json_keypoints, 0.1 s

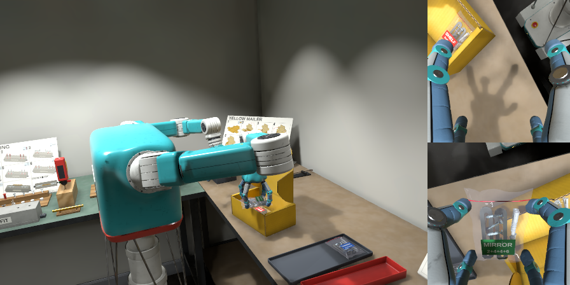R 385 -188 956, 0 0 -100, 89 46 0, 85, tips 0 -50 123, 48 0 123, 0 49 123, -50 0 123. L 383 88 962, 5 -33 -94, -99 -17 1, 126, tips 0 73 123, 73 0 123, 0 -73 123, -73 0 123. Base. Camera -112 -1151 1461, 34 91 -26, 93 -37 -8
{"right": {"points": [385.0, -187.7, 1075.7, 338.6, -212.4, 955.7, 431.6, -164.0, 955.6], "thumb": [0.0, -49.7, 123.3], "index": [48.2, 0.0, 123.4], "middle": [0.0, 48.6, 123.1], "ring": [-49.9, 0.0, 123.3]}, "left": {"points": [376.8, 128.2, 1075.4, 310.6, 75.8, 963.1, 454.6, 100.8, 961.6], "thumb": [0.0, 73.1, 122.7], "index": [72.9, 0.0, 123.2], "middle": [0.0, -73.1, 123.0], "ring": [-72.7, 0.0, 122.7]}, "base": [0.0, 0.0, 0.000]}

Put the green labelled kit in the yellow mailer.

{"right": {"points": [390.5, -156.7, 1074.3, 354.6, -184.3, 954.4, 426.6, -130.1, 954.2], "thumb": [0.0, -21.3, 118.3], "index": [6.2, -1.0, 110.4], "middle": [-4.0, 5.6, 110.1], "ring": [-4.9, -1.0, 109.3]}, "left": {"points": [376.8, 128.1, 1075.3, 310.6, 75.7, 963.0, 454.6, 100.7, 961.5], "thumb": [0.0, 73.0, 122.8], "index": [73.2, 0.0, 123.0], "middle": [0.0, -73.0, 123.1], "ring": [-72.8, 0.0, 122.7]}}
